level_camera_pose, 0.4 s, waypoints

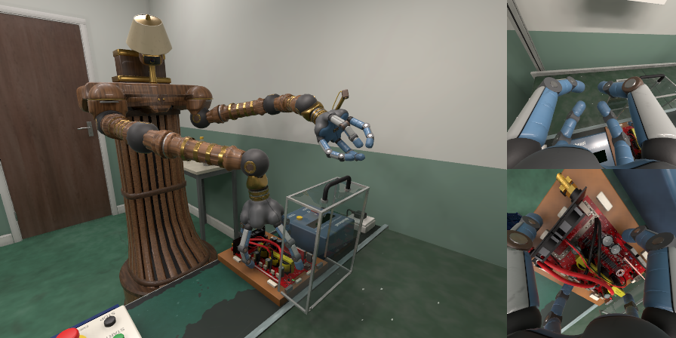R 37 448 691, 13 99 2, 67 -8 -74, 195, tips 0 -118 175, 85 0 179, 0 122 173, -70 0 179. L 308 143 738, 40 44 -80, -39 -71 -59, 42, tips 0 30 179, 31 0 178, 0 -31 179, -30 0 178. Camera 500, 0 26 97, 100 2 0
R509612423513599502567492426195t500500500i500500500m500500500r500500500 L577536434540544420461429441042t500500500i500500500m500500500r500500500

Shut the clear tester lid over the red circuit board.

R506592421t500499500m500501499 L577536434540544420461429441041
